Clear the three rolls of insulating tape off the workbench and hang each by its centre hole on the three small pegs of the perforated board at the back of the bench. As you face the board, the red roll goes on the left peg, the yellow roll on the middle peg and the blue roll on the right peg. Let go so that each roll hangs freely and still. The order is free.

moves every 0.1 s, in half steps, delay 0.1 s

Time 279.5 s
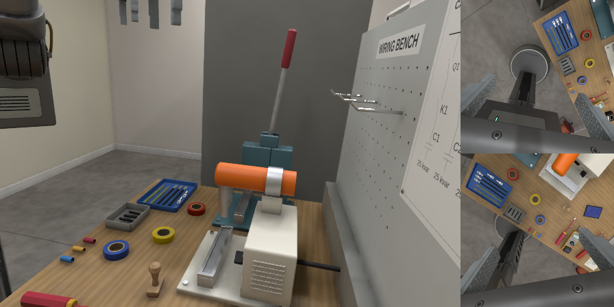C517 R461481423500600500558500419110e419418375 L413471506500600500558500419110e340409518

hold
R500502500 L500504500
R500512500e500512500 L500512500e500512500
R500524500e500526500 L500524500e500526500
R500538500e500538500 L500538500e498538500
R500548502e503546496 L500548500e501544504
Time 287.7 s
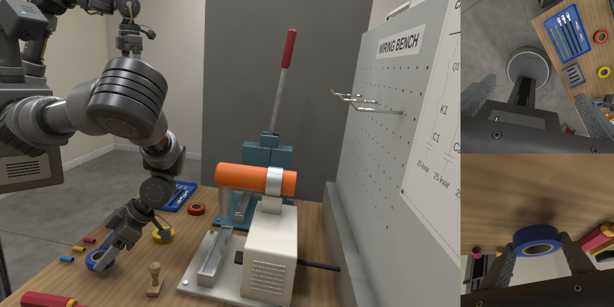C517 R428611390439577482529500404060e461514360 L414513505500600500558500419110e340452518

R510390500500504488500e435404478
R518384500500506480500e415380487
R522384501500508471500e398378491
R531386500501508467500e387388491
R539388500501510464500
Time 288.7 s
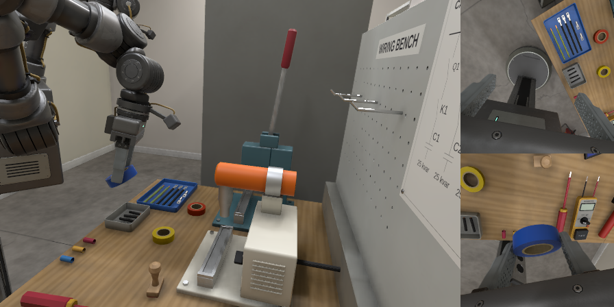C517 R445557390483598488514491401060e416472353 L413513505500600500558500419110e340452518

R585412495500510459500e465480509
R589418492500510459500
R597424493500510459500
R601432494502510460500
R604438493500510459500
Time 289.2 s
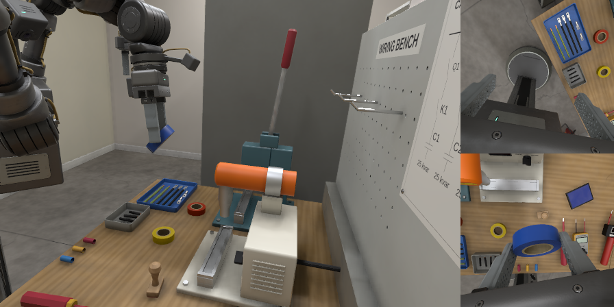C517 R468536389516598490501489401060e407467356 L413513505500600500558500419110e340452518

R608442490500510459500
R611448488500510459500
R615454487502510460500
R617460485503510458500e540516496
R620466484501510457500e551526490
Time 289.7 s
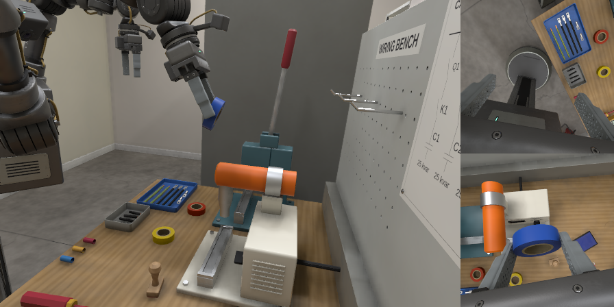C517 R495522386547587488489492401060e411466359 L413513506500600500558500419110e340452518

R622472484500510459500e555528493
R622476482501510464500e555528501
R622480480501508467500e560530504
R618486481501506474500e566536505
R612492480500504480500e569536510
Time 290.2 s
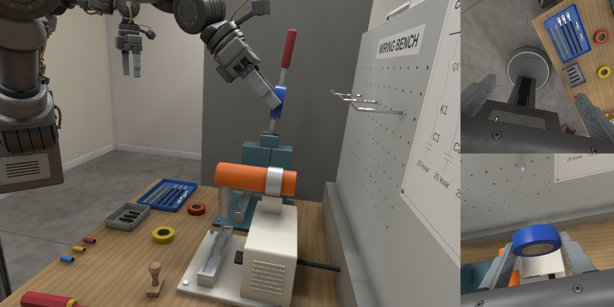C517 R525515381570569484480498402060e424472359 L413513506500600500558500419110e340452518

R593498482500502488500e558528518
R568500485e543516521
R542500492
hold
hold
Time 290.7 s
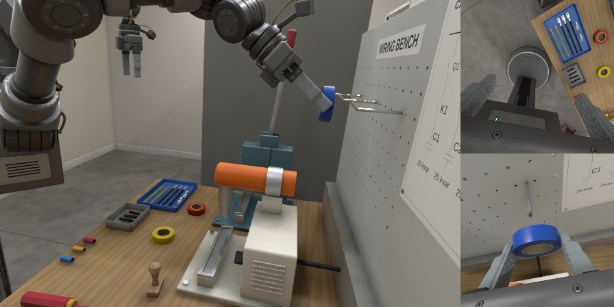C517 R544514377575565483478500402060e436477363 L414513505500600500558500419110e340452518

hold
R500502500
hold
hold
hold
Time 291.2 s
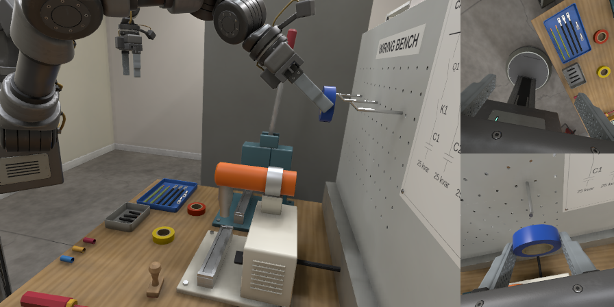C517 R544515377575564483478500402060e437478363 L413513505500600500558500419110e340452518

R500500502
hold
hold
hold
R513498498
R526496495
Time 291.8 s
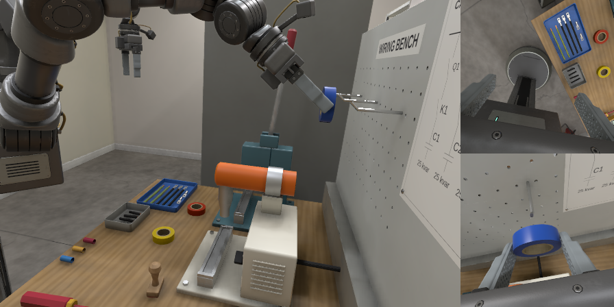C517 R544515378575564483478500402060e437478363 L413513506500600500558500419110e340452518

R538498492
R545500491
R547500489
R547498489
R545498491
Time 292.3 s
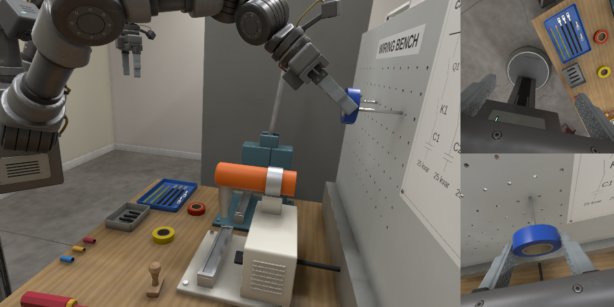C517 R554515375574565483478500402060e443479369 L413513506500600500558500419110e340452518

R543500490
R537504491
R530510494
R517516495
R509518498
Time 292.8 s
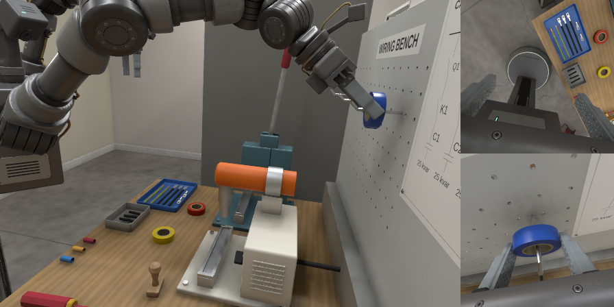C517 R564516373574565483478500402060e451482376 L413513506500600500558500419110e340452518

R502516498
R500512500
R498508502
hold
hold
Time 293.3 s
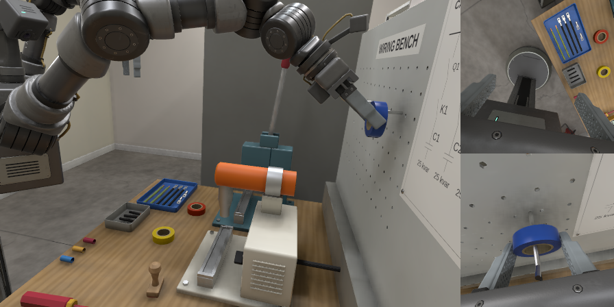C517 R564520373575564483478500402060e452484375 L413513506500600500558500419110e340452518

hold
hold
hold
R500498500
hold
hold
R498498500500500500530
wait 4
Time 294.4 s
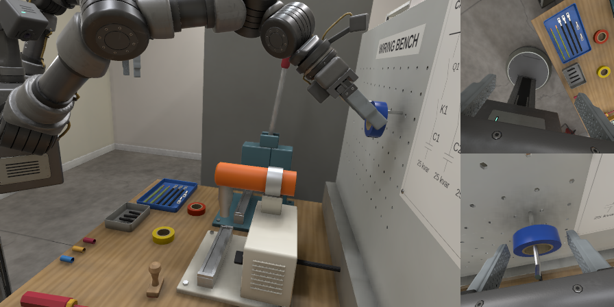C517 R564519373575564483478500402087e452484375 L413513506500600500558500419110e340452518

hold
hold
hold
R483500505
R463500509
R433500517
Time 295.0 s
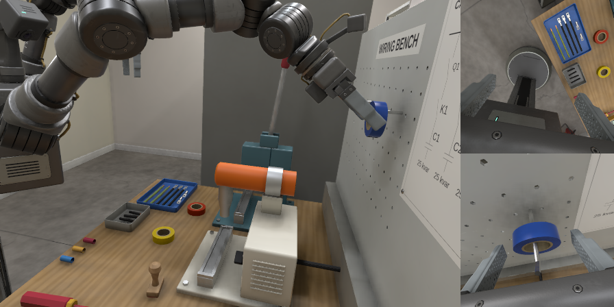C517 R562520373575564483478500402090e451484374 L414513506500600500558500419110e340452518

R410502522
R394506529499496504500
R387510532496492507500
R386518536495486513500e442486455
R388524540494482519500
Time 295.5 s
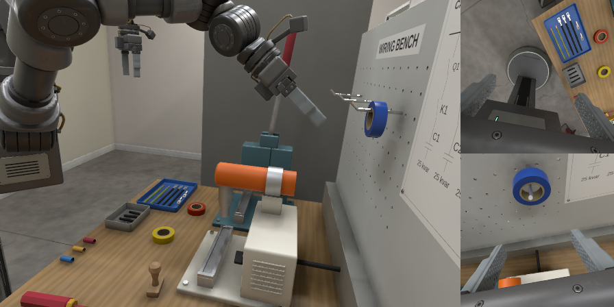C517 R538521380574566485482498402090e437481360 L413513505500600500558500419110e340452518

R389530545495476524500
R388532546493474525500
R390538547492472527500
R392544549492472529500e465484493
R396550550492472529500e465478501
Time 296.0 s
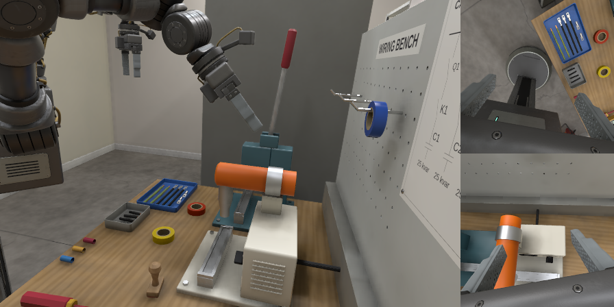C517 R511529391562578495504491401090e426479352 L413513505500600500558500419110e340452518

R397556552492472527500e473482503
R401562553492472527500
R407568554492472529500
R413574554492472529500
R417580554494470529500e535514509
